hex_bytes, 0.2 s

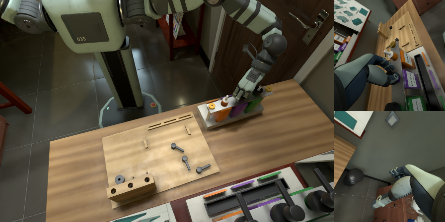R -630 296 294, 1 100 -1, -22 -1 -98, 81, tips 13 -10 103, 18 89 104, 3 90 105, -11 90 102. L 263 593 447, 0 100 1, 66 0 75, 15, tips 20 -28 102, 20 -55 104, 5 -57 104, -8 -35 48. Base. Camera 1536, -3 84 54, 100 3 0

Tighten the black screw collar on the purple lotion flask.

8068048018008008000008008008008008008008008008008008008007FB80D7FF8027F0B7EE158427EE80680081780180082080A8007F67EC800800800
